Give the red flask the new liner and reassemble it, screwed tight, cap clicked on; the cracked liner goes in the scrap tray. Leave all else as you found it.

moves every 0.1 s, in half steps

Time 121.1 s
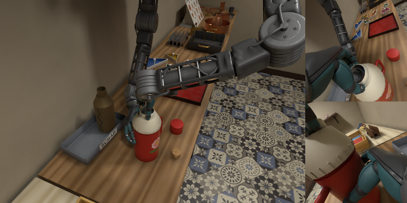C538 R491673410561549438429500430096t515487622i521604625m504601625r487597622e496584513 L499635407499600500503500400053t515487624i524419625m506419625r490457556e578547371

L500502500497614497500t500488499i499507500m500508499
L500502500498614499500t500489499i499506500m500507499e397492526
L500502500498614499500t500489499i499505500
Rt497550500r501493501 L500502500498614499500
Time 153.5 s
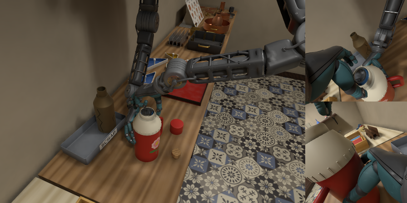C538 R491673411560549437428500431096t515486622i521602625m504600626r488596623e497584514 L500630407499600499589500454078t516500624i524407625m506407625r490460565e600549373

L551476536500524500500
L570500536500534500500
L584522526499542498500
L587552505499546498500
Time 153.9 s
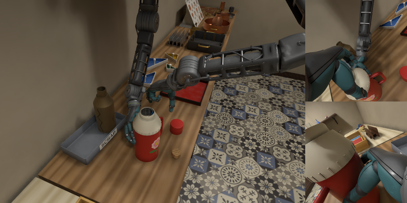C538 R491673411560549437428500431096t515486622i521602625m504600626r488596623e497584514 L515631413499600499574500433078t515500624i524407625m506407625r490460566e607543372

L581576486501544498500
L569596471502538499500
L554606464500532500500
L540614464500526500500
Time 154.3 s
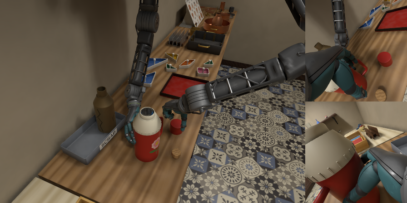C538 R491673411560549437428500431096t515486622i521602625m505600626r488596623e497584514 L529652407500600500554500416078t515500624i524407625m506407625r490460566e608546374

L530614465500520500500
L519610472498514501500
L514600482498508499500e457552533
L506580490498504499500e460542528
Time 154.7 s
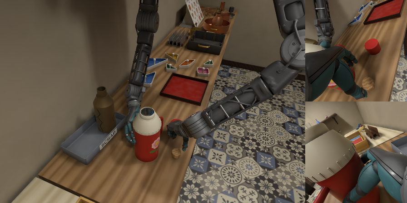C538 R491673411560549437428500431096t515486622i521602625m505600626r488596623e497584514 L533674403500600501547500412078t515500624i524407625m506407625r490460566e600558381

L502558493498502501500
L501530498
L501510498
hold
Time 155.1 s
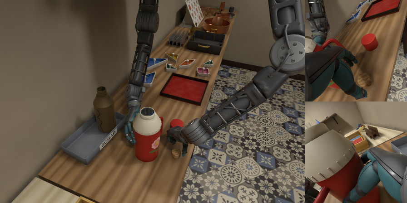C538 R491673411560549437428500431096t515486622i521602625m505600626r488596623e497584514 L533680402500600500547500411078t515500624i524407625m506407625r490460566e597562384

hold
L498510499t500494500i500507500m500505500
L497522497
L498530499t500494500i500506500m500505500
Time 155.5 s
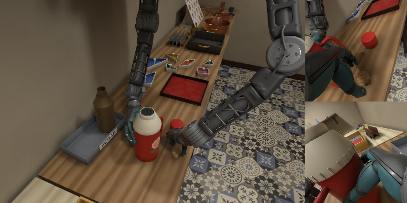C538 R491673411561549437428500431096t515486622i521602625m505600626r488596623e497584514 L532683401500600500547500412068t515495624i524413625m506411625r490460566e595564385

L498528499t500494500i500506500m500505500
L500526500t500495500i500506500m500505500
L498522499t500495500i500506500m500505500
L500522500t500495500i500505500m500505500
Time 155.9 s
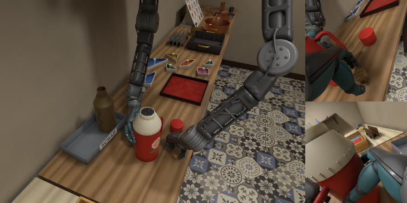C538 R491673411561549437428500431096t515486622i521602625m505600626r488596623e497584514 L532688401500600500547500412055t515489624i524420625m506417625r490460566e591568389

L500520500t500496500i500505500m500505500
L500514500t500496500i500505500m501505500
Lt500496500i500504500m501505500
L500500500t500496500i500504500m500505500
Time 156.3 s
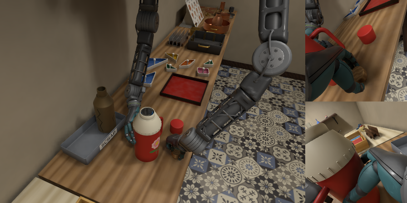C538 R491673411561549437428500431096t515486622i521602625m505600626r488596623e497584514 L532690401500600500547500412044t515484624i524426625m507423625r490460566e589569391

Lt500496500i500504500m500505500
Lt500496500i500504500m500505500
Lt500496500i500504500m500505500
Lt500501500i500499500m500505500
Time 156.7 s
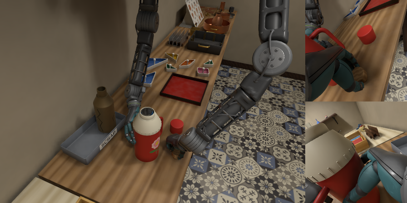C538 R491673411561549437428500431096t515486622i521602625m505600626r488596623e497584514 L532690401500600500547500412037t515481624i524429625m506430625r490460566e589569391

Lm500505500
Lm500505500
Lt500494499i500502500m500501499
Lt501487498i499505499m500502498r500500498
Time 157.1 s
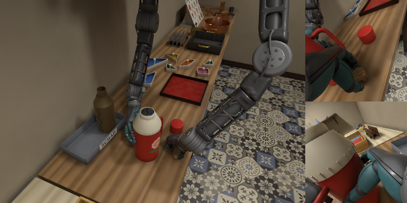C538 R491673411561549437428500431096t515486622i521602625m505600626r488596623e497584514 L532690401500600500547500412036t515481624i524429625m506432625r490460566e589569391

L500498500t501487498i499506499m500503498r500500497
L500490500m500505498
L500480500t500487498i499507499m499507498r500500497
L502472499t500485498i499508499m499508498r500500497
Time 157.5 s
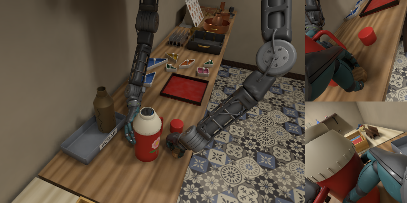C538 R491673411561549437428500431096t515486622i521602625m505600626r488596623e497584514 L532688401500600500547500412034t515480624i523429625m506432625r490460563e591568390

L502470499
L500480500t501484497i499509498m500508498r500500497
hold
hold
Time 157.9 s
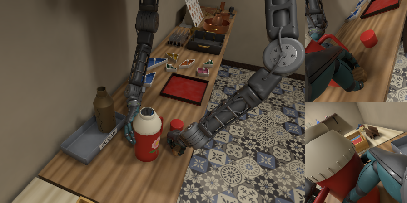C538 R491673411561549437428500431096t515486622i521602625m505600626r488596623e497584514 L532684401500600500547500412033t515479624i523430625m506432625r490460559e594566387

Lr500499498
L500496500e498492492
L500472500
L498442501r500499499
L498412501
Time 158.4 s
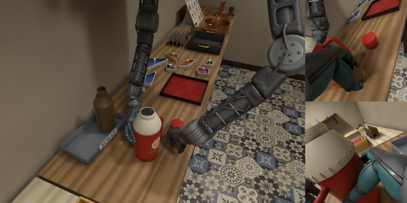C538 R491673411561549437428500431096t515486622i521602625m505600626r488596623e497584514 L532678401500600500547500411033t515479624i523430625m506432625r490458557e597561383

L492390502
L488378503t501483496m500508497r500499499
L483376505t501480495i499510497m500509496e530432460
L472378506t502478494i499511497m500510496e519438466
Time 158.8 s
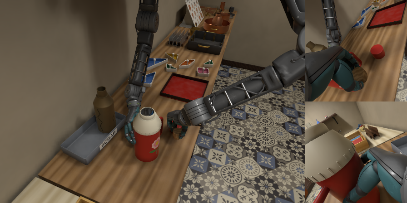C538 R491673411561549437428500431096t515486622i521602625m505600626r488596623e497584514 L529654402500600499547499411033t515479624i523430625m506433625r490457556e605548374

L462380506502498499500t502477494m500511496
L451386510
L439392511502498499500
L421410514t501481496i499510498m500509497
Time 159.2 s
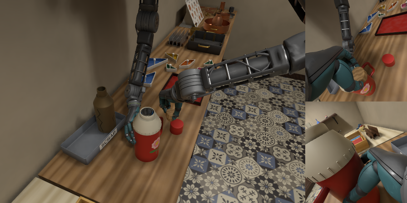C538 R491673411561549437428500431096t515486622i521602625m505600626r488596623e497584514 L520630403500600500548500412033t515479624i524430625m506433625r490457556e606539369

L409430515502498499500t501484497i499508499m500507498
L409462515e429510491
L422492511500498500500i499508498m499508497
L448518508
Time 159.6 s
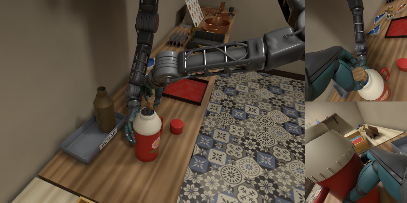C538 R491673411561549437428500431096t515486622i521602625m505600626r488596623e497585514 L502621406500600500549500413033t515479624i524430626m506432625r490457556e592541368

L474530505
L494524500
hold
hold
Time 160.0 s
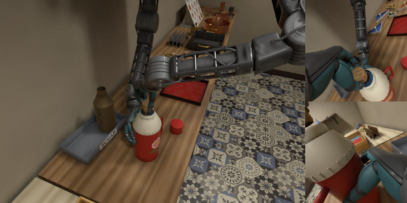C538 R491673411561549437428500431096t515486622i521602625m505600626r488596623e497585514 L498625407500600500549500413033t515479624i524430625m506433625r490457556e589544369

L500500500
hold
L499504502
L497508505
L498510507
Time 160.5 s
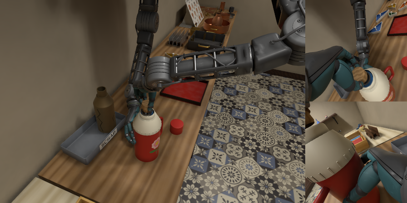C538 R491673411561549437428500431096t515486622i521602625m505600626r488596623e497585514 L498625407500600500549500413033t515479624i524430625m506433625r490457556e588544369

L497510505
L499510502
L500510500
L500510500
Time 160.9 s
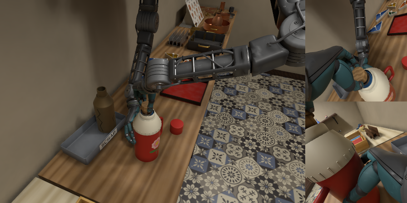C538 R491673411561549437428500431096t515486622i521602625m505600626r488596623e497585514 L498628408500600500549500413033t515479624i524430625m506433625r490457556e588545370

L500510500
L500512500
L502514499t502481496i499509498
L502516499t502479495i499510498m500509498
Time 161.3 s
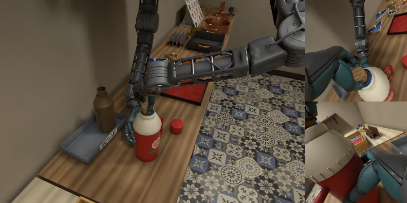C538 R491673411561549437428500431096t515486622i521602625m505600626r488596623e497585514 L497629407500600500549500413033t515480624i524430625m506433625r490457556e587546370

L502516499t502476494i498511497m500510497
L502520501
L502520501
L504522501
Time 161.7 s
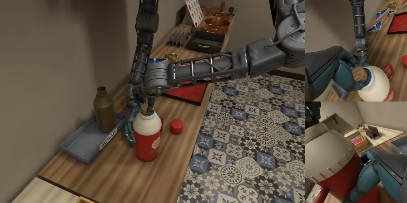C538 R491673411561549437428500431096t515486622i521602625m505600626r488596623e497585514 L497631407500600500549500413032t515479624i523430625m506433625r490457556e587547371

L504524501
L502524501
L502524501
L504524501
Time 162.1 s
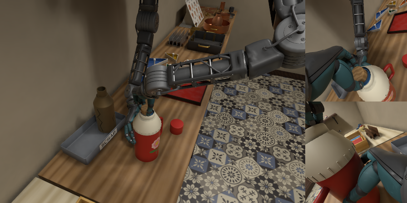C538 R490673411561549437428500431096t515486622i521602625m505600626r488596623e497584514 L497632407500600500549500413032t515479624i523430625m506434625r490457556e586547371

R501500502500500500500 L501500502
Ri500466503m499479499r501495500 L503500503
hold
hold
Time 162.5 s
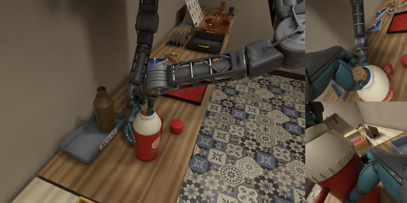C538 R491673411561549437428500431096t515486622i521602625m504600626r488596623e497585515 L497632407500600500549500413032t515479624i523430625m506433625r490457556e586547371

hold
hold
L504502501500496500500t502479495i499510498
L504502501500492500500t501490498i500505499m500504498
Lt500501500i500499500m500499500
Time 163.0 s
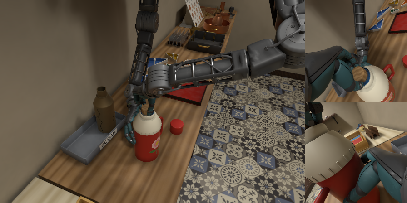C538 R491673411561549437428500431096t515486622i521602625m504600626r488596622e497585515 L498632407500600500552500415033t514480624i524430625m506433625r490457556e587547371

Lt500503500i500497500m500498500
Lt500504500i499495500m500496500
L500498500t501512500i500487500m500483500r500501503
L500476500t501522500i500477501m500469499r500503506
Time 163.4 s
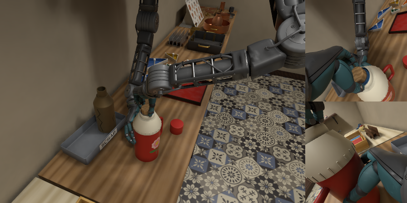C538 R491673411561549437428500431096t515486622i521602625m504600626r488596622e497585515 L498632408500600500552500415053t515489625i523419625m506421625r490458557e588547371

L502452501500496500500t501524499i500475500m500468499r500502508
L522440504505480495500t500516499m500482499
L542442509511464487500i500493499m500495500r500500504
L563456511518448483500
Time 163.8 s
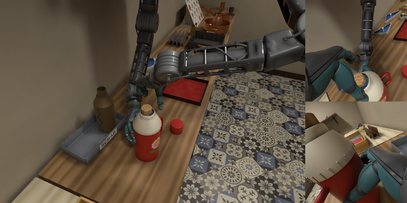C538 R491673411561549437428500431096t515486622i521602625m504600626r488596622e497585515 L504620409506600505567500425096t515509624i523398625m506397625r490460565e595542369

L576474512522436481500r500500502
Rt498547501m501479499r500494501 L586496511524430483500
L586512509527430486500
L586530509530430489500
